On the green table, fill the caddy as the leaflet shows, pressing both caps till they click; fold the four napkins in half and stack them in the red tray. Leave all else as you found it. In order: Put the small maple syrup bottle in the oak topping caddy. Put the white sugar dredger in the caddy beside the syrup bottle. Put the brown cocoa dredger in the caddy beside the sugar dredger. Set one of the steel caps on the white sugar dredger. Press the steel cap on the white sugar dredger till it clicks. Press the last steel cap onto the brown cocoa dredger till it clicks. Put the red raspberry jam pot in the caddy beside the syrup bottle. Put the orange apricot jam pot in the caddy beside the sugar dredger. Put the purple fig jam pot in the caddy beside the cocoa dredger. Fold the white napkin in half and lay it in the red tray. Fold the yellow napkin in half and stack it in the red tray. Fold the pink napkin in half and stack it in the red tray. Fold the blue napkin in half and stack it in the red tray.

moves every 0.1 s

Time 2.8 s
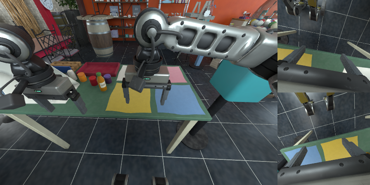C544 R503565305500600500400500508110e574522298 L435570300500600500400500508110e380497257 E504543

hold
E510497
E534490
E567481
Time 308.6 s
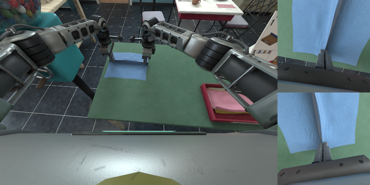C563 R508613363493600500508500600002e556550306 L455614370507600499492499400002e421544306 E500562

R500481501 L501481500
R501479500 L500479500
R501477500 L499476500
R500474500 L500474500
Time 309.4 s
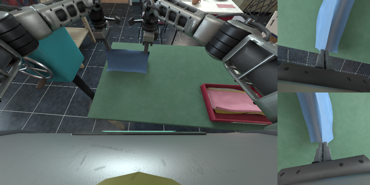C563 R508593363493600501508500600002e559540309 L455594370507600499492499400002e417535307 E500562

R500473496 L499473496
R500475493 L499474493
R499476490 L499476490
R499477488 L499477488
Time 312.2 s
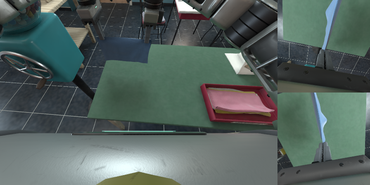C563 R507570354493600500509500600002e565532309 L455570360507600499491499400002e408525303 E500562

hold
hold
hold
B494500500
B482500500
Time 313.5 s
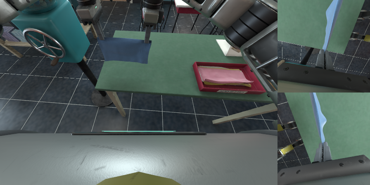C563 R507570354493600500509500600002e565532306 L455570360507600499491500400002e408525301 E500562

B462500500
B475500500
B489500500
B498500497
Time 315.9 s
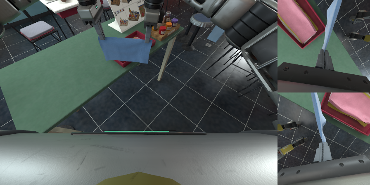C563 R508570354493600500509500600002e566532309 L455570360507600499491499400002e409525304 E500562

B500500455
B500500463
L499500499 B500500472
B500500481
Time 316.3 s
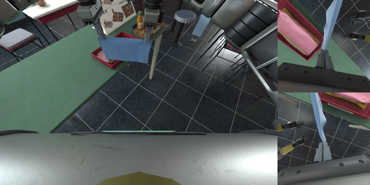C563 R507570354493600500509500600002e566532308 L455570360507600499491499400002e409525304 E500562

R499500500 L499500500 B500500491
L498500500 B504500502
R499500500 B514500515
B526500527
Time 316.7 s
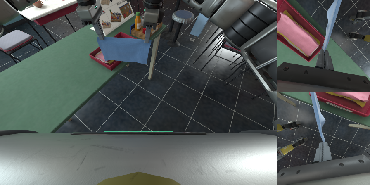C562 R507570354493600501509500600002e564532311 L454570360507600499491500400002e407525304 E500562

R499501502 B538501539
R499501501 L499501501 B549502549
B557503557
R499501501 B561504562
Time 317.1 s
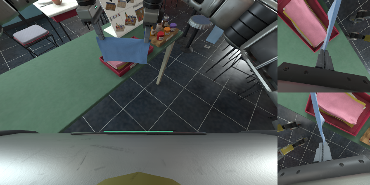C563 R507570354493600500509500600002e565532309 L454570360507600499491500400002e408525303 E500562

B563504564
L499500500 B563504564
L499500500500499500500 B561503562
B556503557
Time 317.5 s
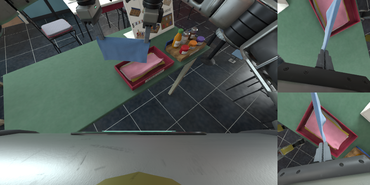C563 R507570354493600500509501600002e565532309 L454570360507600499492499400002e408525303 E500562

L500500499500500500500 B548503550
B539502540
L500499499 B528501529
B515500516
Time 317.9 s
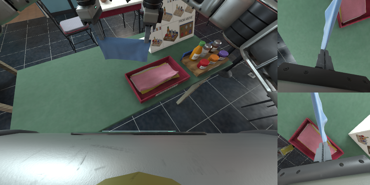C563 R507570353493600500509501600002e564532310 L454571360507600499492499400002e407525303 E500562

R502499499 L502499499
hold
hold
hold
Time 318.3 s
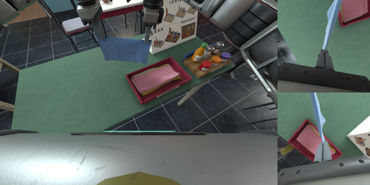C563 R507570354493600500509500600002e565532309 L455570360507600499492499400002e408525304 E500562

hold
hold
hold
hold
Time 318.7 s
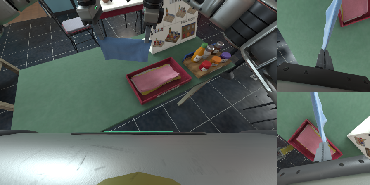C563 R507570354493600500509500600002e565532309 L455570360507600499492499400002e408525303 E500562

hold
hold
hold
hold
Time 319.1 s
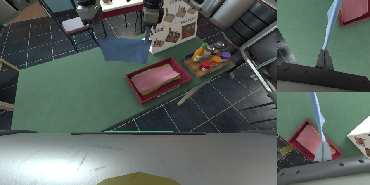C563 R507570354493600500509500600002e565532309 L455570360507600499492499400002e408525303 E500562

hold
hold
hold
hold
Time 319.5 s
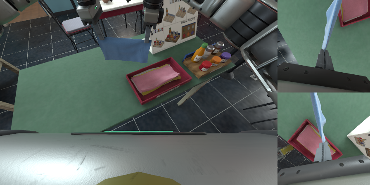C563 R507570354493600500509500600002e565532309 L455570360507600499492499400002e408525303 E500562

hold
hold
hold
hold
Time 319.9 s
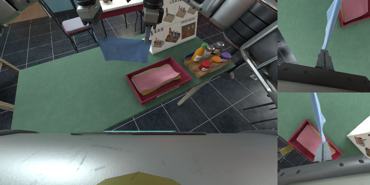C563 R507570354493600500509500600002e565532309 L455570360507600499492499400002e408525303 E500562

hold
hold
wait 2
R502501500 L502500500
R504501500 L504499499501500500500
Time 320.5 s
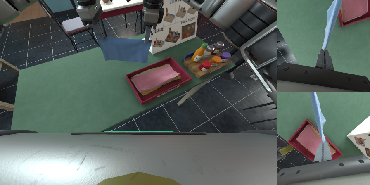C563 R507570354493600500509500600002e565532309 L455570360507600499492499400002e408525303 E500562

R508501501500499500500 L507500499501499500500
R510501501500498500500 L509500498500498500500
R512501503500496500500 L512501496500496500500
R515501504500495500500 L514501494500494500500
